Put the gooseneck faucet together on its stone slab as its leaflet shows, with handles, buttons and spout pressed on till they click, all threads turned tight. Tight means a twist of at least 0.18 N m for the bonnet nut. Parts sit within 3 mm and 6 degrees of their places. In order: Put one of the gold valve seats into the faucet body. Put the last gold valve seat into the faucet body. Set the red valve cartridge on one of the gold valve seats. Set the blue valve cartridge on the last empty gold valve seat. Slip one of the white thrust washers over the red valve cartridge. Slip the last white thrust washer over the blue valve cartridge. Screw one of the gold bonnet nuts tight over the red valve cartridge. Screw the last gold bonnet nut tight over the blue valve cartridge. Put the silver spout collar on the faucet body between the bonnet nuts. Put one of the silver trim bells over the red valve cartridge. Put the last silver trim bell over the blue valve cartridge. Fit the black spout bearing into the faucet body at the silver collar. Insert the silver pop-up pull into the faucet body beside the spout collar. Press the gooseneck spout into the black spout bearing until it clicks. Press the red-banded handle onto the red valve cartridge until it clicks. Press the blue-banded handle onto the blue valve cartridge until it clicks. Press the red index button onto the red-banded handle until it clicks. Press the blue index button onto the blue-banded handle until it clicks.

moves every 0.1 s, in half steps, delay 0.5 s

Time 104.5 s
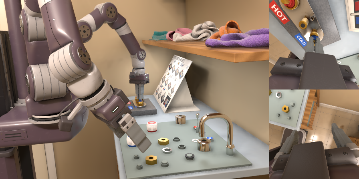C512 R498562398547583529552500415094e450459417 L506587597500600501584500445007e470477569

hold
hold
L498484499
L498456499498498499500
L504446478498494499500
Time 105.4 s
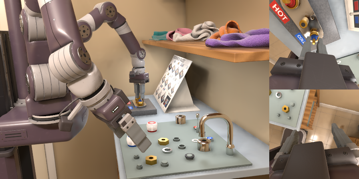C512 R498562398547583529552500415094e450459417 L506584597500600500584500445020e470476569

L523528402
L524530400498498499500
L524530400
L521532401498498499500
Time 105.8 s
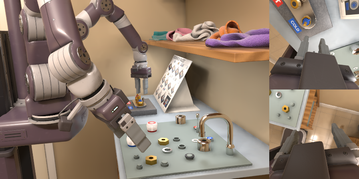C512 R498562398547583529552500415094e450459417 L509577583500600501586500449041e468470560

L522536404
L519536420498496499500
L514536444498494499500
L507528468
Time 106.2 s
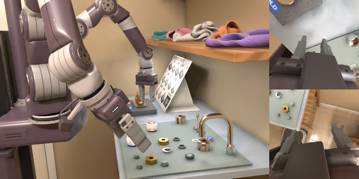C512 R498562398547583529552500415094e450459417 L515583562500600501587500451042e473471550

hold
L498502499
hold
hold
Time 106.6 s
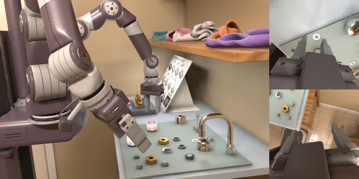C512 R498562397547583529552500415094e450459417 L520591543500600501588500453042e480476540

Re497508507 L497516501
L497534501
L499538502
L499534502
